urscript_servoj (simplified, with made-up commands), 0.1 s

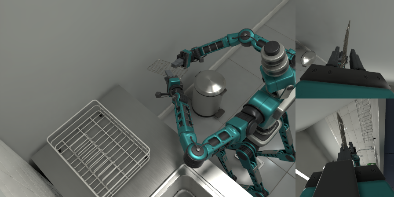R joints 90 3 -122 55 -118 -64 -35, 546 150 123, -2 93 36, -19 35 -92, 1. L joints -22 105 24 125 61 -15 -57, 506 246 161, 83 -47 -31, 18 -30 94, 34. Torso joints 127. Camera -149 927 1462, 41 -33 -85, -71 -70 -7
right: servoj([1.5633, 0.0590, -2.1283, 0.9531, -2.0515, -1.1113, -0.6035])
right: rq_move(253)
left: servoj([-0.3803, 1.8260, 0.4146, 2.1844, 1.0619, -0.2676, -0.9922])
left: rq_move(163)
set_torso([0.127])

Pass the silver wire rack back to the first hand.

right: rq_move(254)
left: servoj([-0.3745, 1.8260, 0.4077, 2.1826, 1.0705, -0.2648, -1.0012])
left: rq_move(255)
